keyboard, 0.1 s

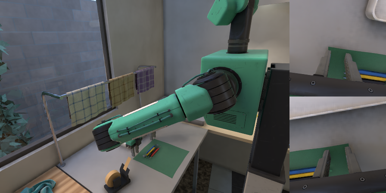R 24 696 1026, 1 100 0, 58 -1 82, 31. L -98 693 853, 0 100 -1, 58 1 82, 29. Base. Camera 730, -2 34 94, 100 5 0

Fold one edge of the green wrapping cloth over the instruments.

R> a1 f5 L> f6 w1
